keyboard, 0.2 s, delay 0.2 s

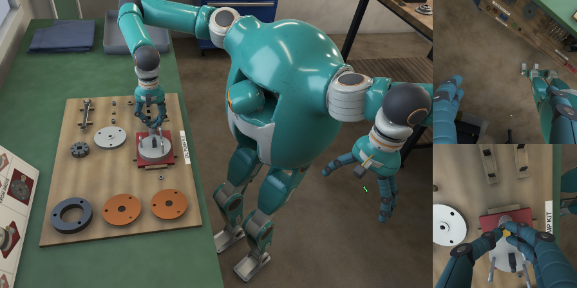R -159 738 850, 0 100 -1, 100 0 7, 3, tips 0 -12 146, 12 8 146, -12 9 147. L 341 557 450, -1 100 -1, -66 0 75, 126, tips 0 75 145, 12 -74 147, -12 -74 147. Base. Camera 822, 5 69 72, 100 -7 0

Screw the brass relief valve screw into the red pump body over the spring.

R> d1 f1 w1 e22 x3 middle 0 -1 0
